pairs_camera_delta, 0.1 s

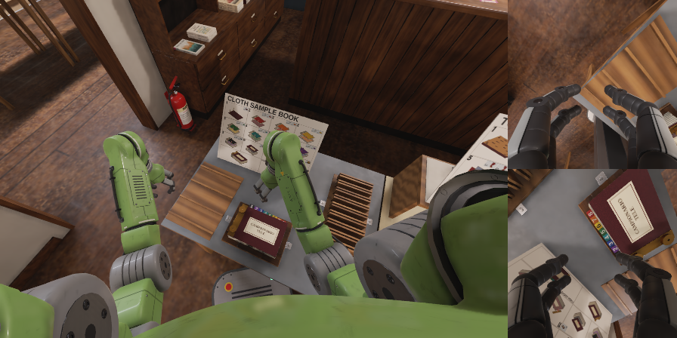R 68 72 752, -1 50 86, -86 44 -27, 70, tips 18 -43 147, 18 43 147, -18 43 147, -18 -43 147. L -335 72 767, 0 49 87, 95 -27 16, 34, tips 18 25 147, 18 -25 147, -18 -25 147, -18 25 146. Base. Head -10 60. Camera 1649, 0 -50 -87

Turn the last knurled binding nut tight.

R: position x=+44 y=-27 z=+5 rotation rx=+0.4 ry=-0.5 rz=-2.0 grip=+1 thumb thumb_x=+0 thumb_y=+0 thumb_z=+0 index index_x=+0 index_y=+0 index_z=+0 middle middle_x=+0 middle_y=+1 middle_z=+0 ring ring_x=+0 ring_y=+0 ring_z=+0 | L: position x=+0 y=+0 z=+0 grip=+1 thumb thumb_x=+0 thumb_y=+0 thumb_z=+0 index index_x=+0 index_y=+0 index_z=+0 middle middle_x=+0 middle_y=+0 middle_z=+0 ring ring_x=+0 ring_y=+0 ring_z=+0 | base forward=+0 left=+0 turn_left=+0.0
